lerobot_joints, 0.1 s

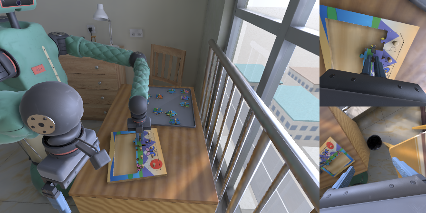R joints 107 63 -95 81 -84 101 -162, 828 -595 324, 0 0 -100, 0 -100 0, 110. L joints 82 11 -89 84 -99 88 5, 792 -160 44, 0 0 -100, 93 38 0, 10. Torso joints 560. Base. Camera 1053 -779 702, -21 80 -56, 96 26 2
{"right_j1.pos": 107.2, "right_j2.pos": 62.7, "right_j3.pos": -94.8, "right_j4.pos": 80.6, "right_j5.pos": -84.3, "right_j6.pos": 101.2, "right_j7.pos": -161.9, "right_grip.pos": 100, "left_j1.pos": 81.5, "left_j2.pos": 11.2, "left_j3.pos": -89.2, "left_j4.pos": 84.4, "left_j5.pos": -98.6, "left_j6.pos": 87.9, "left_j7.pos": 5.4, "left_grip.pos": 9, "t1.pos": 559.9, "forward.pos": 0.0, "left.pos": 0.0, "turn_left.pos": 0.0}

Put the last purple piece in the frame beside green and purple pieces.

{"right_j1.pos": 107.2, "right_j2.pos": 62.7, "right_j3.pos": -94.8, "right_j4.pos": 80.6, "right_j5.pos": -84.3, "right_j6.pos": 101.2, "right_j7.pos": -161.9, "right_grip.pos": 100, "left_j1.pos": 81.4, "left_j2.pos": 11.2, "left_j3.pos": -89.3, "left_j4.pos": 84.2, "left_j5.pos": -98.7, "left_j6.pos": 87.7, "left_j7.pos": 5.4, "left_grip.pos": 0, "t1.pos": 559.9, "forward.pos": 0.0, "left.pos": 0.0, "turn_left.pos": 0.0}
